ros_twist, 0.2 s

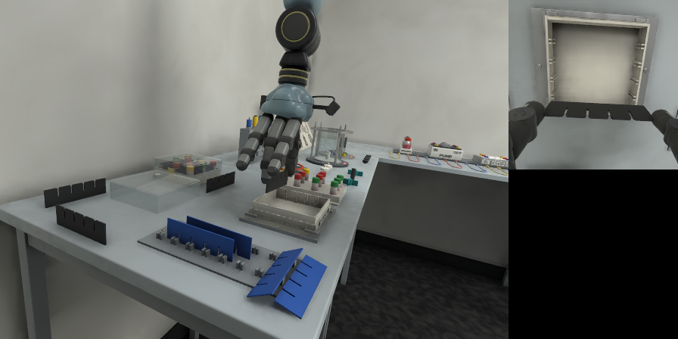R 553 44 100, -1 8 -100, -1 100 8, 120, tips 0 -67 180, 30 127 154, 0 76 179, -30 127 154. Camera 352 608 235, 41 -88 -23, -89 -44 9

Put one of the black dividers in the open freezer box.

twist: {linear: {x: -0.007, y: 0.005, z: -0.018}, angular: {x: 0.00, y: 0.00, z: 0.00}}
gripper: {position: 0.105}
thumb: {thumb_x: 0.000, thumb_y: 0.000, thumb_z: 0.000}
index: {index_x: 0.000, index_y: 0.000, index_z: 0.000}
middle: {middle_x: 0.000, middle_y: 0.000, middle_z: 0.000}
ring: {ring_x: 0.000, ring_y: 0.000, ring_z: 0.000}
